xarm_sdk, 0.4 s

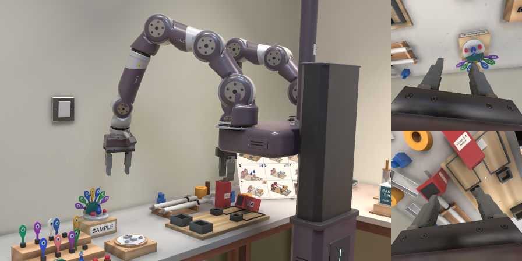R 345 -94 153, 1 1 -100, -89 45 0, 73. L 414 378 218, 19 -8 -98, 35 94 -1, 52. Base. Camera -815 1225 509, 71 -70 -10, -70 -71 2
right.set_servo_cartesian([344.7, -94.4, 152.5, -179.9, 0.6, -116.7])
right.set_gripper_position(660)
left.set_servo_cartesian([414.3, 377.9, 218.1, -179.7, 11.7, 159.9])
left.set_gripper_position(474)
base.move(0.0, 0.0, 0.0)

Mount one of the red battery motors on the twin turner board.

right.set_servo_cartesian([377.5, -119.7, 154.8, -179.4, -0.1, -101.3])
left.set_servo_cartesian([414.2, 378.4, 218.0, -179.7, 11.7, 159.9])
base.move(0.1, 0.0, 0.0)
